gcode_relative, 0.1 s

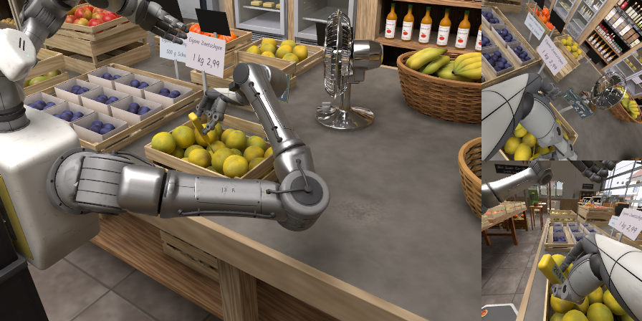R 487 -117 211, -48 35 -81, 35 92 19, 13, tips 15 29 134, 17 70 135, 7 47 72, -11 45 63. L 565 -14 443, 47 -76 -46, -62 -65 43, 104, tips 9 10 133, 25 -112 135, 6 -113 135, -11 -113 131. Camera -335 -930 792, 66 55 -52, 61 -79 -6

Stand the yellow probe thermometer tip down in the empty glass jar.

T1 G91 G1 X-8.1 Y-1.5 Z20.0 A-0.1 B0.1 C-0.6 S0.0
T1 M100 (middle) 0.0 0.5 -1.0
T1 M100 (ring) 0.0 0.5 -1.0
